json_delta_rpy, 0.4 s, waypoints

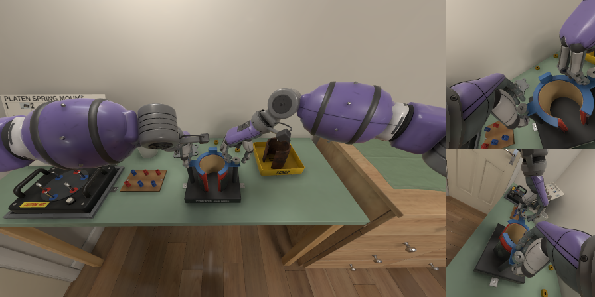R 515 -44 952, 0 -1 -100, 20 98 -1, 31, tips 15 23 125, 24 69 125, 6 70 126, -10 40 66. L 514 117 952, 0 0 -100, -99 -13 0, 31, tips 15 -24 124, 24 -70 126, 6 -70 125, -10 -40 66. Base. Head 0 42. Camera 175 0 1303, 74 0 -67, 0 -100 0

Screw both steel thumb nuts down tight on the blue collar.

{"right": {"position": {"x": -1.1, "y": 0.1, "z": -0.8}, "rotation": {"roll": 0.3, "pitch": 0.0, "yaw": 40.3}, "grip": 0.18, "thumb": {"thumb_x": 0.1, "thumb_y": 7.4, "thumb_z": 0.0}, "index": {"index_x": 0.0, "index_y": -6.8, "index_z": 0.0}, "middle": {"middle_x": 0.0, "middle_y": -7.8, "middle_z": 0.0}, "ring": {"ring_x": 0.0, "ring_y": 0.3, "ring_z": -0.8}}, "left": {"position": {"x": 0.3, "y": 0.2, "z": -0.8}, "rotation": {"roll": 0.3, "pitch": 0.2, "yaw": 40.2}, "grip": 0.20, "thumb": {"thumb_x": 0.0, "thumb_y": -5.0, "thumb_z": 0.0}, "index": {"index_x": 0.0, "index_y": 7.5, "index_z": 0.1}, "middle": {"middle_x": 0.0, "middle_y": 6.8, "middle_z": 0.0}, "ring": {"ring_x": 0.0, "ring_y": 0.0, "ring_z": 0.1}}, "base": {"forward": 0.1, "left": 0.0, "turn_left": 0.0}}
